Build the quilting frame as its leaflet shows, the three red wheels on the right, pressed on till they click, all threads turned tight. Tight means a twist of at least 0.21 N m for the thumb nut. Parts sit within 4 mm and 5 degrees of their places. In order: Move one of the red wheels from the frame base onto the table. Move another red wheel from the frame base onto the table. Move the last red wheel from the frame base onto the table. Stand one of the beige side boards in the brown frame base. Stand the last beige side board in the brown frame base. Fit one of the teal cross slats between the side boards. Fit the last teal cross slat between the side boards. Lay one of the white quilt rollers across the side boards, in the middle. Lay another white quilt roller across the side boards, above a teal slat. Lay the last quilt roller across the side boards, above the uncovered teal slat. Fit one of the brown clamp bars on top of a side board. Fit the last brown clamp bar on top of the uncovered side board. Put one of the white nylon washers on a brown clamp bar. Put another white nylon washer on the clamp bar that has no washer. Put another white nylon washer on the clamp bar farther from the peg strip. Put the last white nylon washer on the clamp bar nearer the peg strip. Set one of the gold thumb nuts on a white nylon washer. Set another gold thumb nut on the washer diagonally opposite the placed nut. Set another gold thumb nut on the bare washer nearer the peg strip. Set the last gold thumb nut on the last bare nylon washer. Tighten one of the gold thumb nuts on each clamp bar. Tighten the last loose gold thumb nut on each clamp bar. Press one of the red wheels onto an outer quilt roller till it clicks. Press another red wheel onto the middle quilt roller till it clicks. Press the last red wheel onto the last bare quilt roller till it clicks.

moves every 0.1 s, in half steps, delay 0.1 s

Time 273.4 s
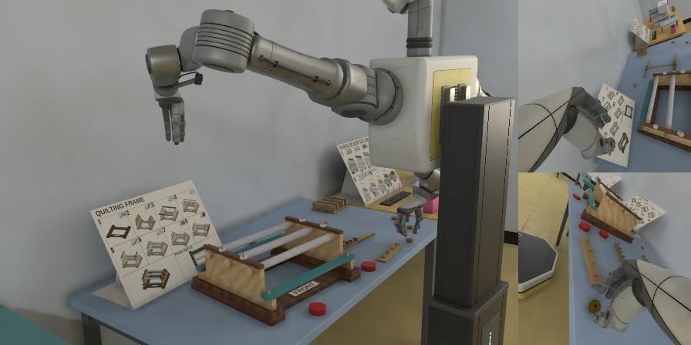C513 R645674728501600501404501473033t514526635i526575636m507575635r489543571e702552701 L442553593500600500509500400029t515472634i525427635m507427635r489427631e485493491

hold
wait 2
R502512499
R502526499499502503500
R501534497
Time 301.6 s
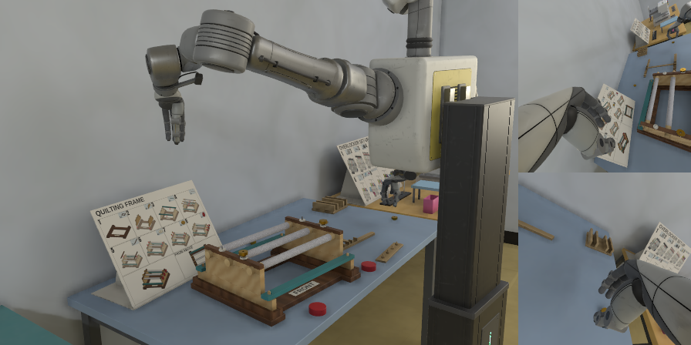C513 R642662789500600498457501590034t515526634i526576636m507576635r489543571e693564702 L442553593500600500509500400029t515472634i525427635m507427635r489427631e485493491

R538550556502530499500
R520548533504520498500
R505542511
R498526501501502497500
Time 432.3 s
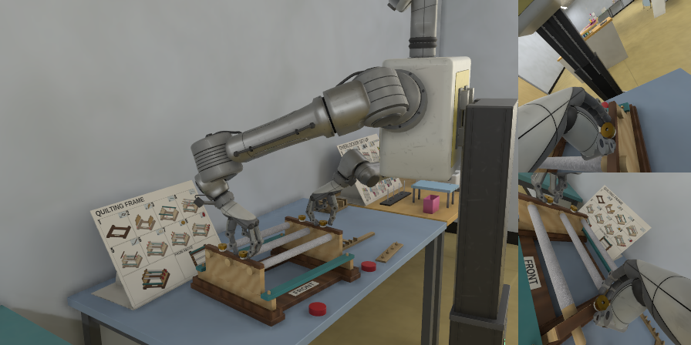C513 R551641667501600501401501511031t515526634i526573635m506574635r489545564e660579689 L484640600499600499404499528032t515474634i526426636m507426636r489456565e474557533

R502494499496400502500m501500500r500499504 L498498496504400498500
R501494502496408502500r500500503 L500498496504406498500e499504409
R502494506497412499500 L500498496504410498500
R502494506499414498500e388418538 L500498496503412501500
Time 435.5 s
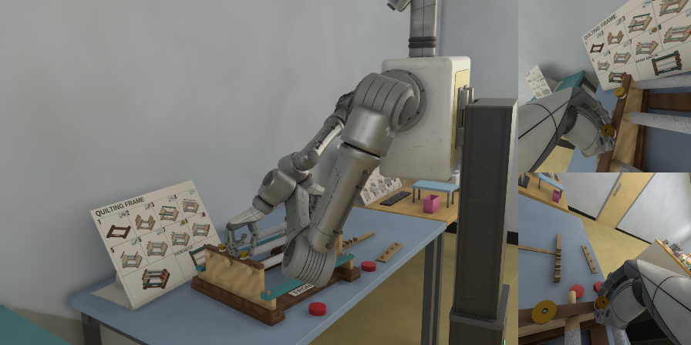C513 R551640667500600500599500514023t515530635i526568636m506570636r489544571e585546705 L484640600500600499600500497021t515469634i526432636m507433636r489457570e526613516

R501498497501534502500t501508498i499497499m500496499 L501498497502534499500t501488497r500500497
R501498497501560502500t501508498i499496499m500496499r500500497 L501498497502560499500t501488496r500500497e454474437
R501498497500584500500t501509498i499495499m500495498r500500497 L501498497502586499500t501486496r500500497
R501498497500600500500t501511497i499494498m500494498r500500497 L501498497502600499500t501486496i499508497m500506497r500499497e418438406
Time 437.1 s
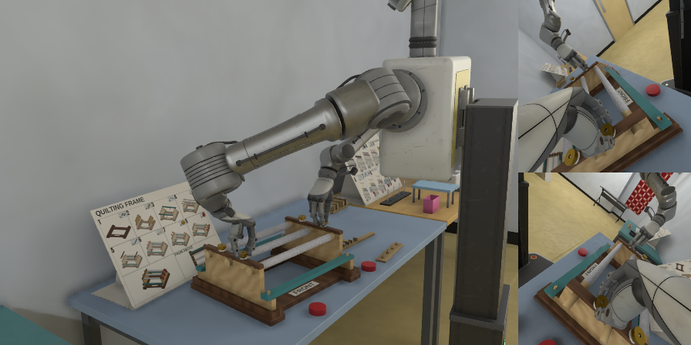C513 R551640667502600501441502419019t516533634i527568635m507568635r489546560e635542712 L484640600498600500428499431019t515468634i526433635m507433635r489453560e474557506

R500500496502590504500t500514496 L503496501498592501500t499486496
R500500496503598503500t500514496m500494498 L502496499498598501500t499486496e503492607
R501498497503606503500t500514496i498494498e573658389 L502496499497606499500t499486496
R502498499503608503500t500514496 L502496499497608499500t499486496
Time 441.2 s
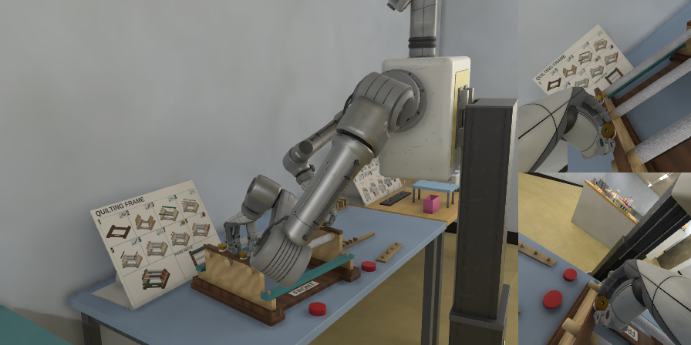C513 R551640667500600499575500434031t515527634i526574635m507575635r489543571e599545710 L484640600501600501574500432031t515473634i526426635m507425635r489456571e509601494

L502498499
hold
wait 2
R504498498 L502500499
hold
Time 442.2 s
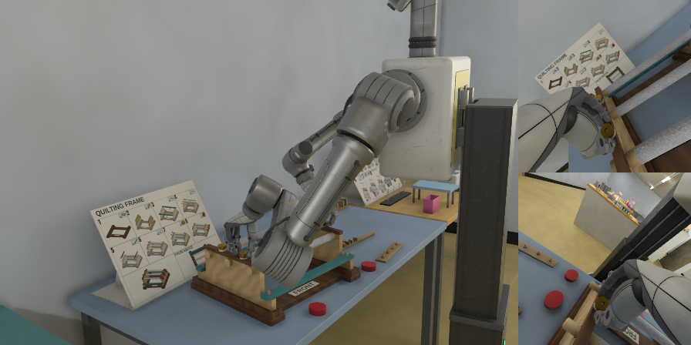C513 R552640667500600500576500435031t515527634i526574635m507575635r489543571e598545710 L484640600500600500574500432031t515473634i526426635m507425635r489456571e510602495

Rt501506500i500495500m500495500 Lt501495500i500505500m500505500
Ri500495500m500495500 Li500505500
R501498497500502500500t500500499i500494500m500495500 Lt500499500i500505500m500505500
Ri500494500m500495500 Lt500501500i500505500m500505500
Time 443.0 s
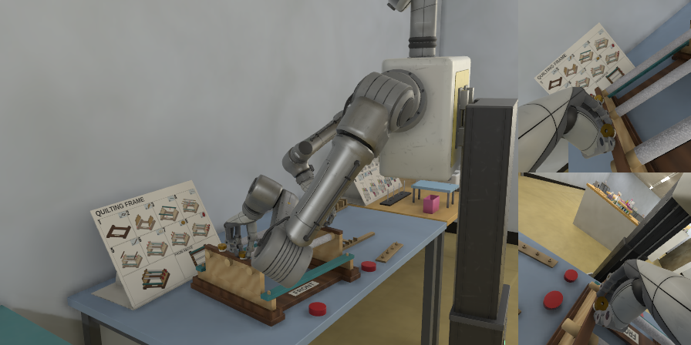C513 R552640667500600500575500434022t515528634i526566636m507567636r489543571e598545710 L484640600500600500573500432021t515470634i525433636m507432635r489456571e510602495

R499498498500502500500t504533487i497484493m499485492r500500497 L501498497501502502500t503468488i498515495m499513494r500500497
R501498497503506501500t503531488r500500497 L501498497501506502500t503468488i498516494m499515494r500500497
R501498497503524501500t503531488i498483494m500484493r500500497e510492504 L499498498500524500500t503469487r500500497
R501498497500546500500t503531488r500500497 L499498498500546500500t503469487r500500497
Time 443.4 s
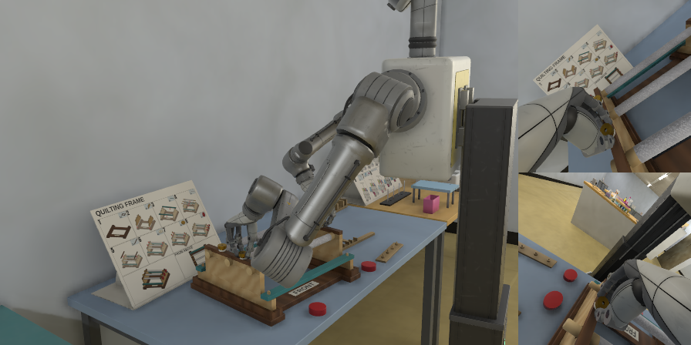C513 R552640667500600500572500431018t516532634i525565635m506567635r489543567e598545710 L484640600499600500570500429018t516467634i526434635m506432635r489456567e510601494

R501498497500570500500t503531488r500501497 L499498498500570500500t503468487r500499497
R502498499500590500500t503531488m499484492r500501497 L499498498502588499500t503469487r500499497
R502498499500600500500t503531488r500501497e579484513 L499498498501598497500t503469487r500499497
R500498500499600503500t503532488r500501497 L499498498501598497500t503469487
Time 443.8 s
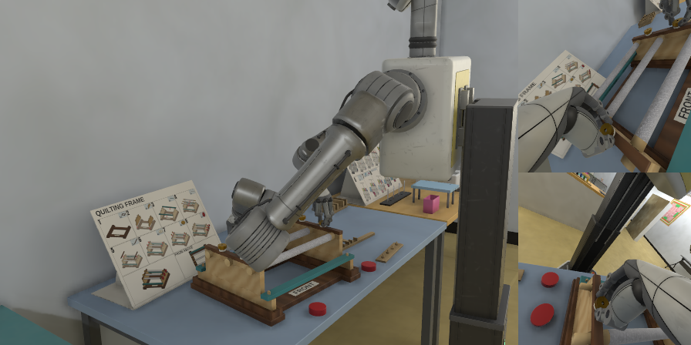C513 R552640667501600501526500404018t515532634i527564635m508567635r489544563e608543712 L485640600499600499525500403018t516467634i526435635m506433635r489455563e498589488

R501498502499600503500t503532488 L499498498501598497500t503469487r500499498
R503498503501598502500t503532488r500501498 L499498498501596497500t503469488
R503500501501584502500t503531488r500502499 L497496499501580497500t502469488r499499499
R500498500500564504500t503531488m498483492 L497496499501560497500t502469488
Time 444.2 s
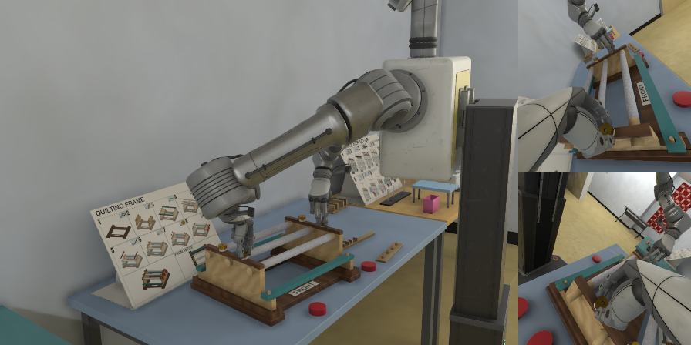C513 R552640667502600501458501409018t516532634i527564635m508568635r489546560e625539714 L484640600499600500458499409018t516467634i526434635m506433635r489454560e478564494

R499498498500536504500t503531488e527498497 L500496500501536497500t502469488r500499500
Rt503531488i496485494 L500496500500516500500t502469488
Rt503531488 Lt502469488
R500498500t503531488m498482492 Lt502469488i496517494
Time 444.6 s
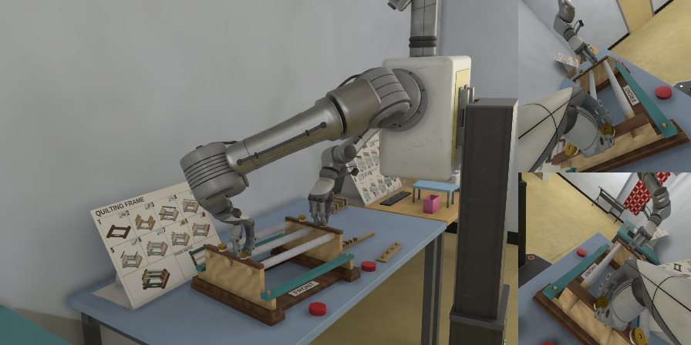C513 R552640667500600500440500420017t516532634i527563635m508568635r489547560e631538713 L484640600500600500440500420018t516467634i527433635m506433635r489453560e474557500

R500498500500502500500t503531488 L503498501500504500500t502469488
Rt503531488 L503498501500514500500t502469488
Rt503531488 L500498500500530500500t502469488
Rt503531488 L500498500500546500500t502469488i498518493
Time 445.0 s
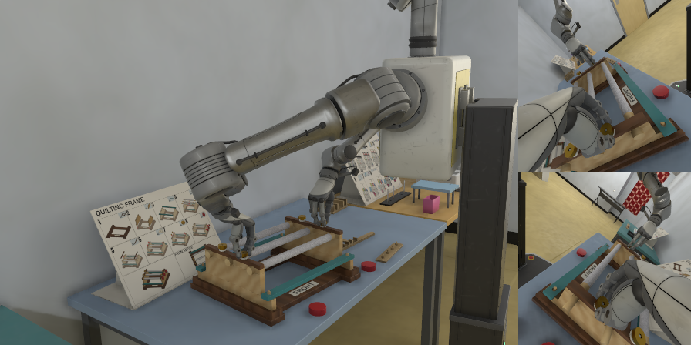C513 R552640667500600500440500420017t516532634i527563635m508568635r489547560e631538713 L484640600500600500435500424018t516467634i525433636m505433635r489453560e474557502

Rt503531488 L502498499500556500500t501469488m501513494
Rt503531488 L504496498500550500500t501472489i498518493m501509495
Rt503531488 L506496498499540498500t501469488i497520492m500509495
Rt503531488 L505496496497522499500t501469488
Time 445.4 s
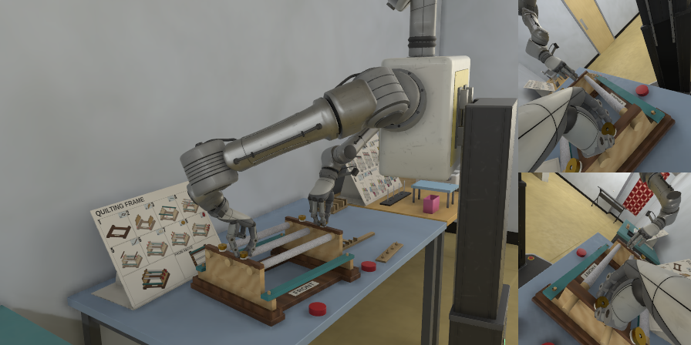C513 R552640667501600500440500420017t516532634i527564635m508568635r489547560e631538713 L484640600500600501413501450017t516467634i526432636m506436634r489453560e473557510

Rt503531488 L505496496498510501500t501469488
Rt503531488 Lt501469488
Rt503531488 Lt501469488
Rt502524492i497489496m499486494 Lt501469488
Rt501508498i499496499m499495498 Lt500469488
R501498502501500502500t500499500i500501500m499500500 Lt500470488
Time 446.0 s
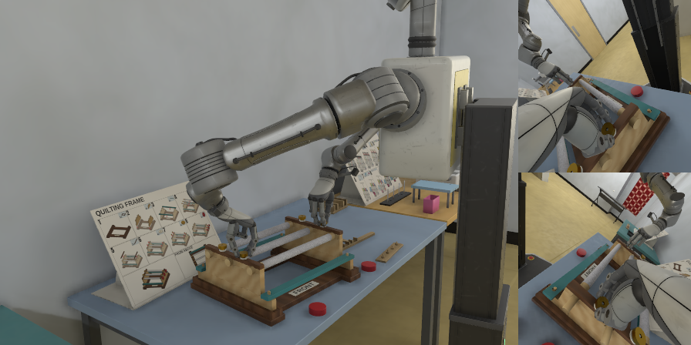C513 R552640667501600500440500420018t515532634i527564635m508568635r489547560e631538713 L484640600500600500410500456017t516467634i526432636m506436634r489453560e473557513

Rm500501500 Lt500470488
R500498500500498500500t500499500 Lt500470488
R500498500i499500500m501500500 Lt500470488m501508496
R500498500503498501500t500497500i499502500m500502500 Lt500469488
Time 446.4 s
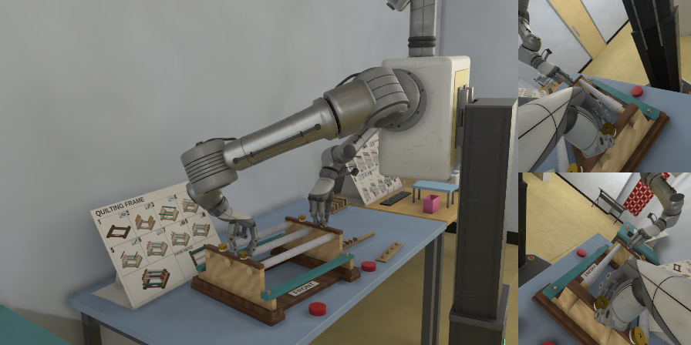C513 R552640667500600499441500420022t515530634i528566636m508570636r489547560e631538713 L484640600500600500410500456017t516467634i526432636m506436634r489453560e473557513

R502498499503498501500t499495499i499508499m500506499r500499503 Lt500470488
R502498499500494500500t499496500i499508499m499506499r500497506 Lt500470488
R502500499500474500500t500499500i498507499m499502500r500497507 Lt499469488
R501498497502454499500i499502500r500498507 Lt499469488
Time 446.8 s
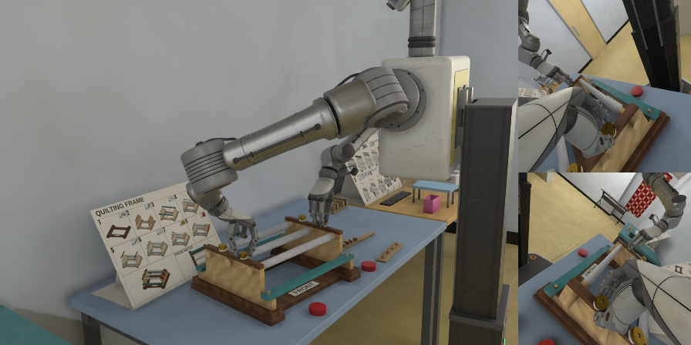C513 R551640668500600500444500417033t515526634i526574635m507576635r489545565e631537713 L484640600500600500410500456017t516467634i526432636m506436634r489453560e473557513

R500496494500444500500i500499500 Lt499469488
R500494494500446500500r500500503 Lt499469488i497521492
R501496493499464498500 Lt499470488
Lt499470488
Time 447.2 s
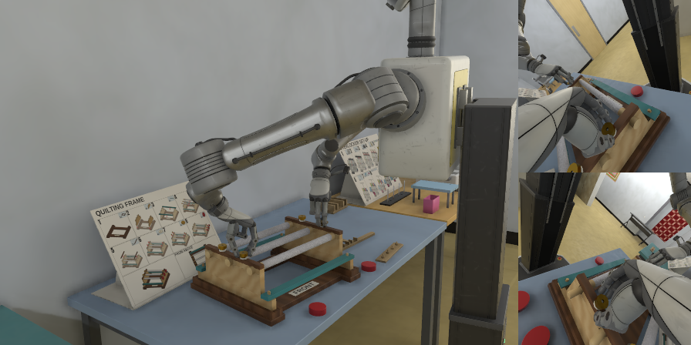C513 R551640668499600500477500403032t515527634i526575635m507575636r489543571e623538714 L484640600500600500410500456017t516467634i526432636m507436634r489453560e473557513

Lt499469488
R503498497500500500500 Lt499469488m500507497
Lt499469488
Lt499470488
Rm500498500 Lt499470488m500508496
Rt501504501i500497501m500495500 Lt499470488
Rm500495500 Lt499470488
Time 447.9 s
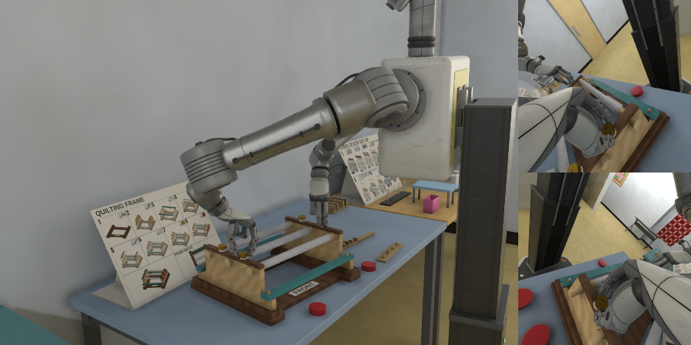C513 R551640667500600500480500402032t515527634i526574635m507574636r489543571e621538714 L484640600500600500410500456017t516467634i527432636m507436634r489453560e473557513

Rt501504500i499495500m500494500 Lt499470488
Rt501506500i499493500m500494500 Lt499470488
Rt501506500i500494500m500499500 Lt499470488
R504498498500502500500t500506498i500497499m500496498 Lt499470488
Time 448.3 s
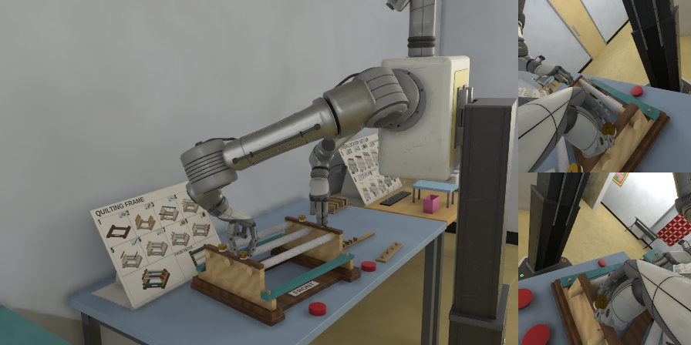C513 R551640667500600500480500402022t515531635i526570636m507568636r489543571e621538714 L484640600500600500410500456017t516467634i527432636m507436634r489453560e473557513

Rt502518493i499492496m499490495r500500498 Lt499470488
R503500497502502499500t503529488i497486494m499484493r500500497 Lt499470488i496521491
R501498497502502499500t503528489r500500497 Lt498470488m500507496
R502496495500506500500t503531488i497485495m500485493r500500497 Lt498470488
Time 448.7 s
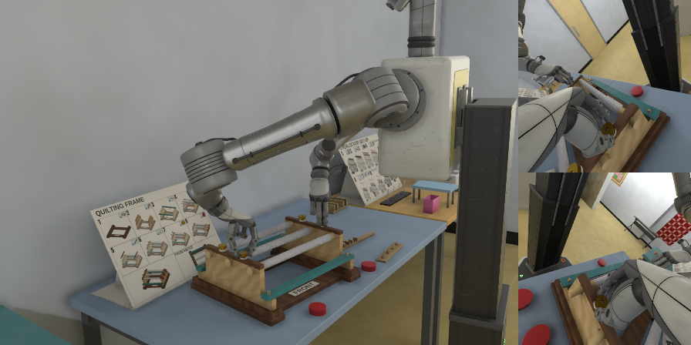C513 R551640668500600500479500402018t516533634i526568635m506567635r489544569e621538714 L484640600500600500410500456017t516467634i527432636m507436634r489453560e473557513

R503496497501526502500t503532487i498484495r500500497 Lt498470488m500507497
R503498497501548502500t503532487r500500497 Lt498470488i495521492
R504498498502558499500t503532487r500501497 Lt498470488
R503498497500556500500t503532487r500501497 Lt498470488
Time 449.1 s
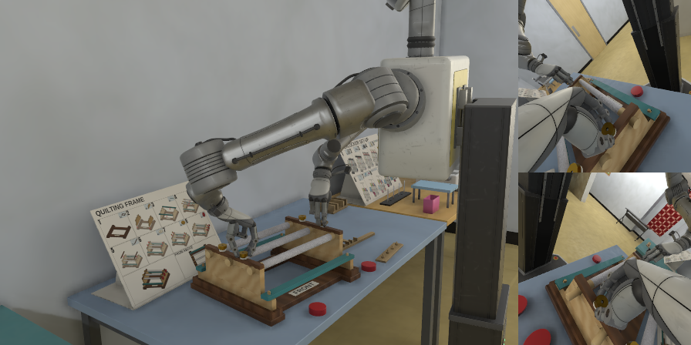C513 R551640667500600500462500407018t516533634i526568635m508567635r489544565e625537714 L484640600500600500410500456017t516467634i526432635m506436634r489453560e473557513

R502498495501538502500t503532487r500501497 Lt498470488
Rt503533486i497486495m498484493 Lt498470488
R501498497t504533486r500501498 Lt498470488
Rt504533486 Lt498470488
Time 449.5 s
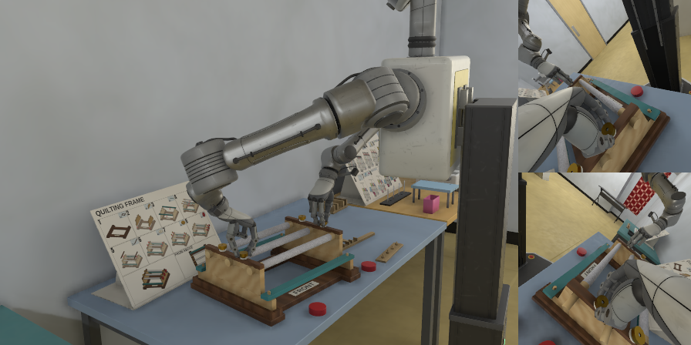C513 R551640667500600501440501420019t516533634i526567635m508568635r489545562e631538713 L484640600500600500410500456017t516467634i524432636m506436634r489453560e473557513

R501498497500504500500t504532486r500502499 L502496495500500500500t498470488
R502498499500516500500t504532486m499483492 Lt497470488
R502498499500530500500t504532487 Lt497470488
R500498500501544502500t503531487m498482492 L505496496t497470488
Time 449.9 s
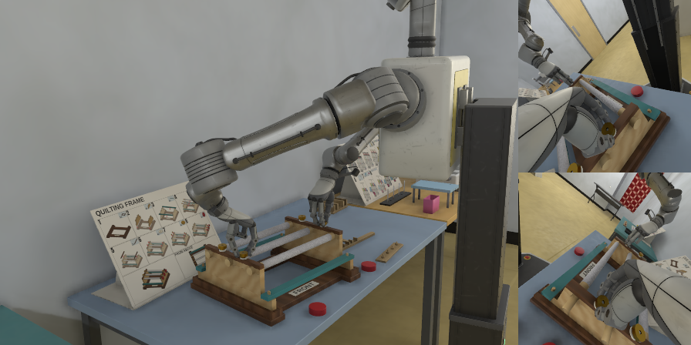C513 R552640667501600500434500425018t516534634i527567635m508569636r489547560e633538713 L484640600500600500410500456017t516467634i524431636m506436634r489453560e473557513

R499498498501554502500t503531487 Lt497470488
R500498500501552502500t503531487 Lt497470488
R500498500501542502500t503531487 Lt497470488
R500498500503524501500t503531487 Lt496470488
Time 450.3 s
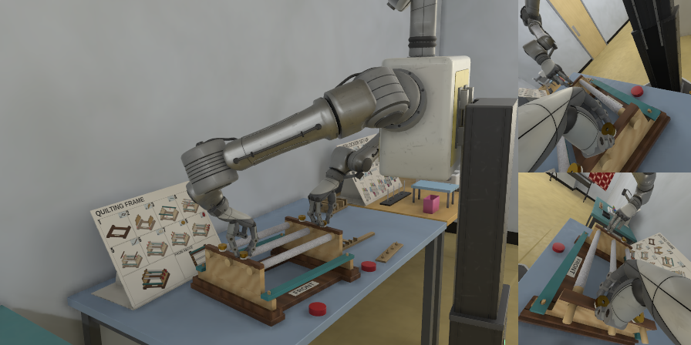C513 R552640667501600499413500451016t516534634i527566635m505567635r489547560e645548709 L484640600500600500410500456017t516467634i524432636m506436635r489453560e473557513

Rt503531487 Lt496470488
Rt503531487m501483492 Lt496470488
Rt503531487 Lt496470488
R498498501t502524491i497490496m500487494 Lt496477492i499517494m500505497
R498498501500498500500t501508498i499497499m499495498 L504498494500498500500t498492498i500506498m500502499
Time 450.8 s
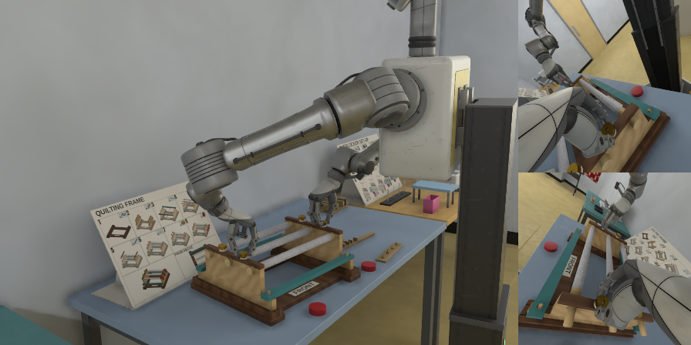C513 R552640667500600500410500456017t516534634i528566635m507567635r489547560e648552707 L484640600500600500410500456018t516467634i524432636m506436635r489453560e473557513

R498498501500494500500t500499500i499500500m499500500 L506498493500494500500t500501500i499500500m500499500
R498498501501494502500i500501500m499501500 L506498493500492500500i499499500
R498498501501496502500 L504498494500494500500i500499500m500499500
R502498499502496499500t500500499i499500500m500502500 Lt500499500i500498500m500499500
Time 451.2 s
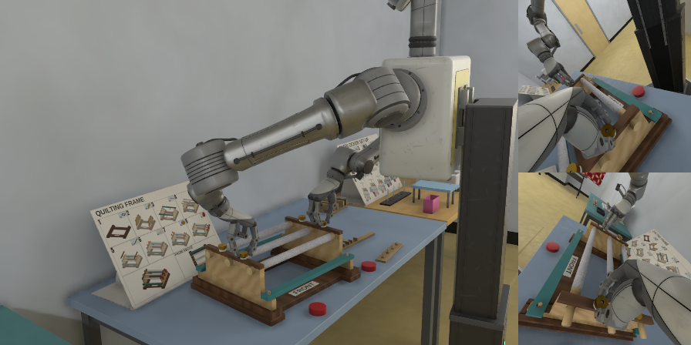C513 R551640667500600500411500453021t515532634i528568635m505568635r489547560e647551707 L484640600500600501412500453022t515471634i524431636m506434635r489453560e473557511

Rt500498500i499502500m500503500 L502498495500498500500t500501499i500497500m500497500
Rt499494500i499506500m500507500r500499503 Lt499504499i500494500m500491500r500501503
R501498497500500500500i499507499m501506500r500497507 Lt499505500i501495500m501489500r500501506
Ri498505500r500497507 Lt499503500m501493500r500501506
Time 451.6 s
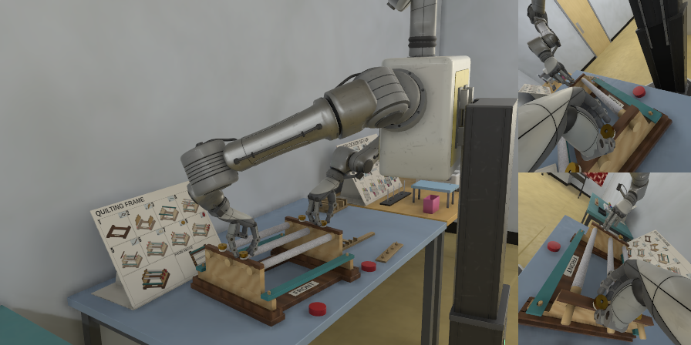C513 R551640667500600501412500452029t515528634i527573635m505573635r489546562e646550708 L485640600500600501412500452030t515473634i524426636m506428635r489454562e473557511

Ri499501500r500498507 Lm500498501r500501506
R501496497t500498501i499501501m501502500 L501496497i501499500r500502504
R501480497t499495500i500505500m501505500r500500503 L501482497r500502504
R502462499t499492500i500508500m501508500 L501466497500498500500
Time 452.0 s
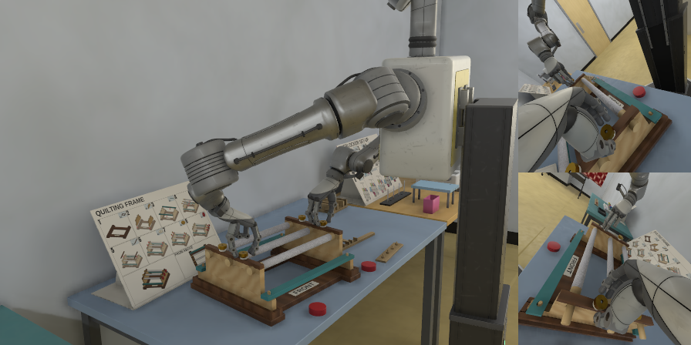C513 R551640667500600500412500452036t514524634i526577635m506577635r489543570e646550708 L485640600500600501413500452036t514475634i525424636m506423636r489456569e473557510

R510446513t498490500i500510500m500510500 L500462500500490500500
R521442530t499491500i500509500m500509500 L499468503500482500500
R535460559500504500500 L496472510500472500500
R545484581500510500500 L492474518500466500500e495484493
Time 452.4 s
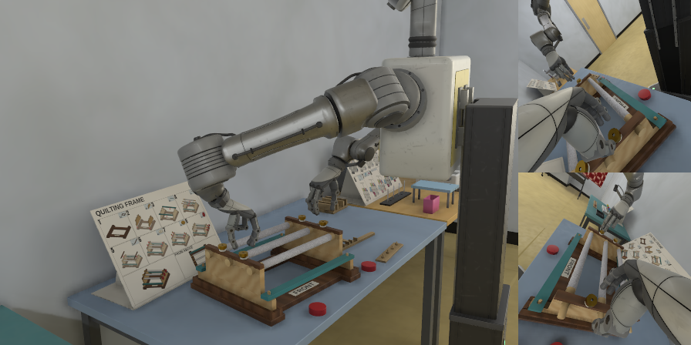C513 R554629672500600501412500452059t512514634i526588635m507588635r489544571e649540710 L484633601500600500417500444036t514475634i526423636m506423636r489457571e472553508

R548508590500522500500 L491480525500462500500e496488500
R549524588500532500500 L491486530500462500500e498494501
R548540580500538500500 L491492530500462500500e499500503
R544552570500538500500 L491492530503464501500
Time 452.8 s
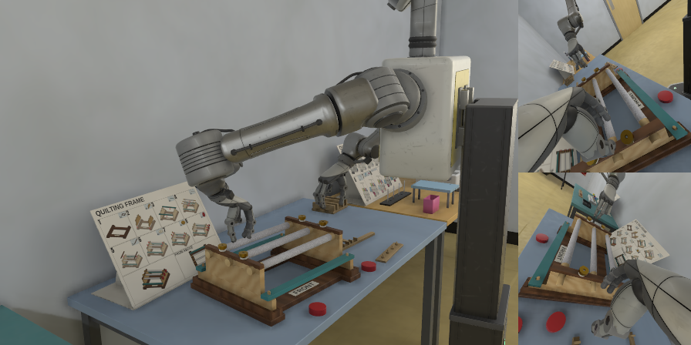C513 R564632691500600500405500468061t512512634i526590635m507590635r489544571e656529708 L482629606500600499435500424036t514475634i526423636m506424636r489457571e471551507

R542568554500538500500 L493494531503464501500
R535580533502538499500 L493494531500462500500
R526588494502538499500 L495496530500462500500
R514586460503538501500 L495496530503464501500
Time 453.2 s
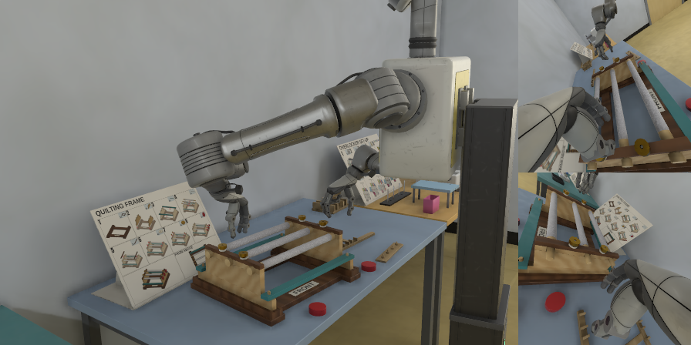C513 R571647701501600499400501495062t512512634i526590635m507590635r489544571e666541703 L480628614500600499458499409036t514475634i526423636m506424636r489457571e471552508

R502576432503540501500 L496494532503464501500
R492566419503538501500 L496494532503462501500
R489560420504528500500 L496496532501462502500
R486558430502516499500 L496496532501462502500
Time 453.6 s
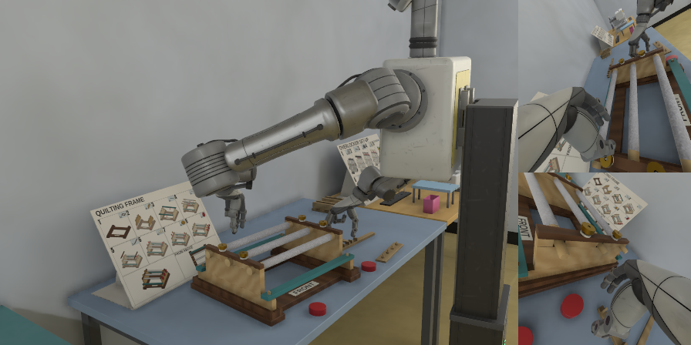C513 R571662688500600499402500521062t512512634i526590635m507590635r489544571e676572684 L479627621501600500484500401036t514475634i526423636m506424636r489457571e473557510

R490552454502508499500 L497498534501462502500
R496544480 L495498535501462502500
R501526493 L496502532501462502500
L496502532501462502500
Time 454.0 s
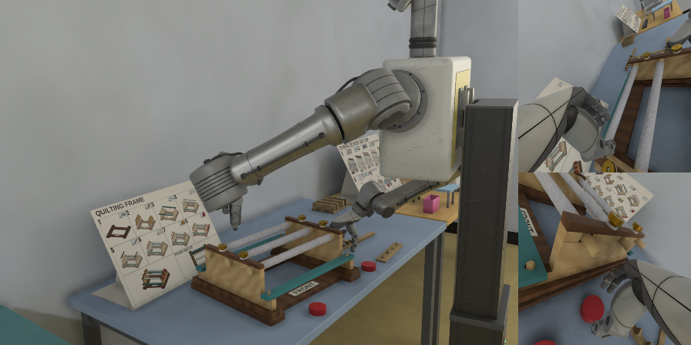C513 R570672681501600500404501526062t512512634i526590635m507590635r489544571e675587672 L478627628501600500511500401036t514475634i526423636m506424636r489457571e477566514

L496506532501462502500
L495506530500462500500
L496514528498462501500
L494518528499462503500
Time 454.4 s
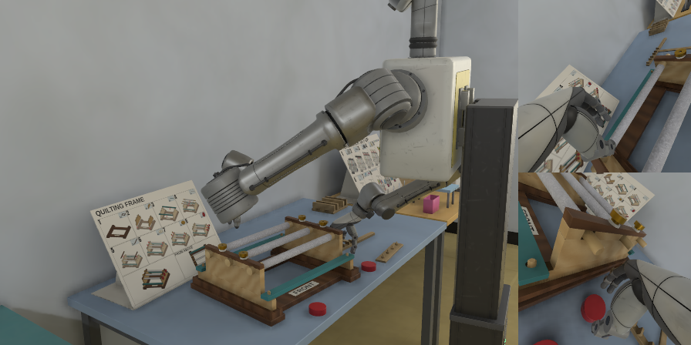C513 R570673681500600500404500526062t512512634i526590635m507590635r489544571e675588671 L477628635501600500537500407036t514475634i526423636m506424636r489457571e482575522

L497524523499462503500e530532542
L498526516501464502500
L498528510501466502500
L500532504499468503500
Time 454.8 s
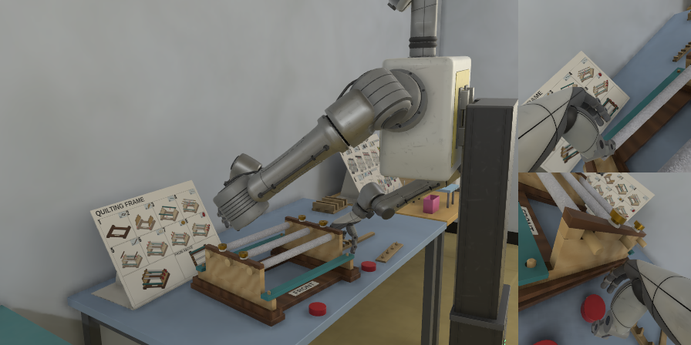C513 R570673681500600500404500526062t512512634i526590635m507590635r489544571e675588671 L476633640501600501560500420036t514475634i526423636m506424636r489457571e488582530

L500534500499478503500
L501534497
L500522496500498500500
L500508496
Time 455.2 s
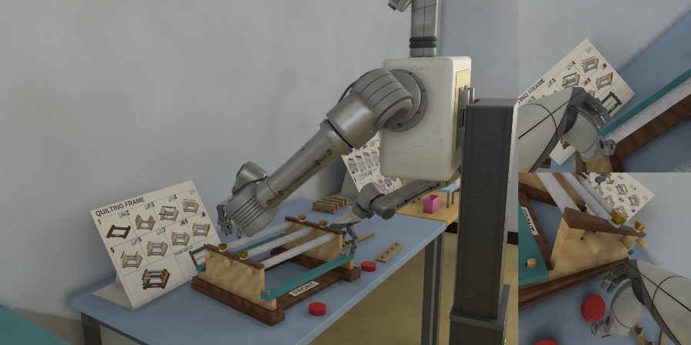C513 R570673681500600500404500526062t512512634i526590635m507590635r489544571e675588671 L475639641500600500570500429036t514475634i526423636m506424636r489457571e494587533

hold
hold
R502514499 L501514497
R500528500 L501530497
R499534498 L501538497
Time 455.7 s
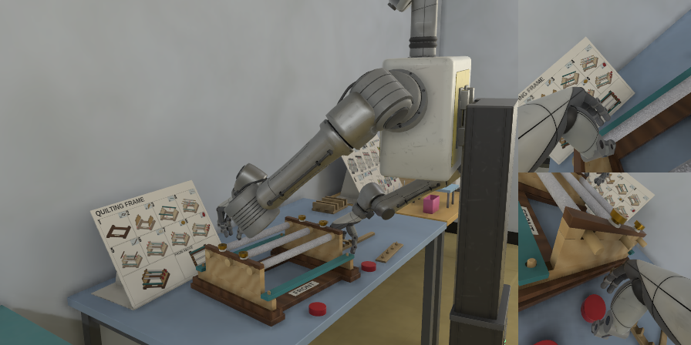C513 R570674681500600500404500526062t512512634i526590635m507590635r489544571e675588670 L475641641500600500570500429036t514475634i526423636m506424636r489457571e494588533

R499532498 L501534497501500502500
R501520497 L500522496
L501508497
hold
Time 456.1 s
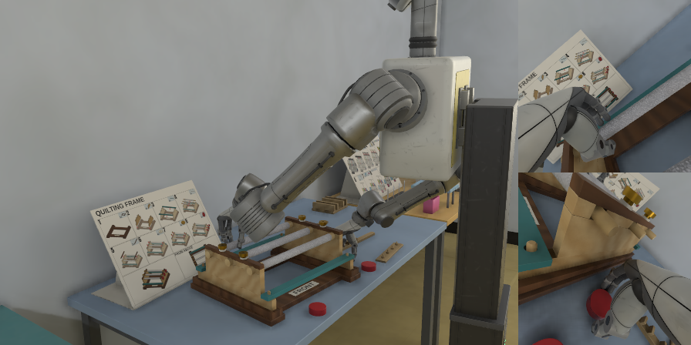C513 R570680681501600500403501526062t512512634i526590635m507590635r489544571e673592668 L475648641500600500570500429036t514475634i526423636m506424636r489457571e497591534

L501498497
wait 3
L500496496
hold
hold
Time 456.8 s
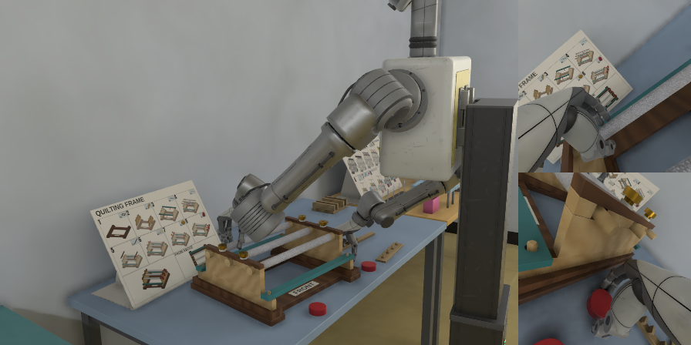C513 R570681681500600500404500526062t512512634i526590635m507590635r489544571e673592668 L475648641500600500570500429036t514475634i526423636m506424636r489457571e497591534

hold
Rt501505500i500496500m500496500 Lt500498501i500504500m500505500
Rt501506500i500495500m500495500 Lt501497501i500506500m500506500
Rt501506500i500495500m500495500 Lt501496500i500506499m500506499
Rt501504500i500495500m500495500 Lt501495500i500506500m500506500
Rt501504500i500495500m500495500 Lt501495500i500505500m500506500
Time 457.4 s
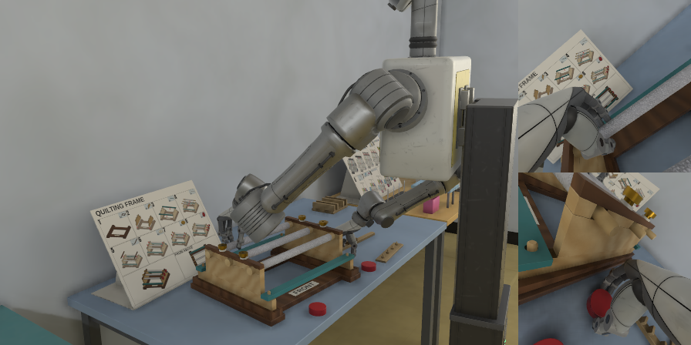C513 R570681681500600500404500526052t513517634i526585635m507585635r489544571e673592668 L475648641500600500570500429028t515472634i526429635m506429636r489457571e497591534

Ri500495500m500495500 Lt501496500i500499500m501500500
Rt500499500i500501500m500495500 Lt501496500
Rt500506499i499497499m500497499 Lt501492498i499506498m500507497
Rt502524495i498489498m500490497r500500498 Lt502478492i498515496m499516494r500499497
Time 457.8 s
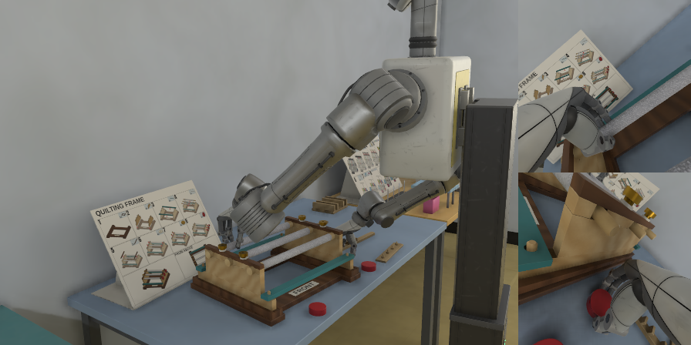C513 R570681681500600500404500526047t513518634i526582636m507580636r489544571e673592668 L475648641500600500570500429023t515468634i526429635m507430636r489457571e497591534

Rt504539489i498481496m499484494r500500497 Lt504465484i497522493m498522490r500500497
R499488498t504542486i498479496m499481493r500500497 L501498497t505462482i497522492m498523489r500500497
R501470497t504541486i498477495m499479493r500500497 Lt505462481r500500497
R501446497496500502500t504541485m500479492r500500497 Lt504462482i496521492r500500497
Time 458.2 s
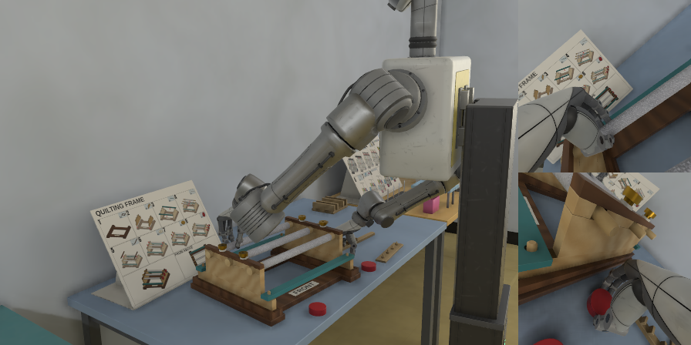C513 R570680681500600500404500526043t514522634i526581635m506579635r489544568e673592668 L475648641500600500570500429018t516466634i526433635m504433635r489457568e497591534

R502426499493504503500t504541485r500500497 Lt504462482r500500497
R498412501484508504500t504541485r500501497e514442550 Lt504462482r500499497
R499406503474514506500t504541485r500501497 Lt504461482r500499497
R493402505468516507500t504541485r500501497 Lt504462482r500499497
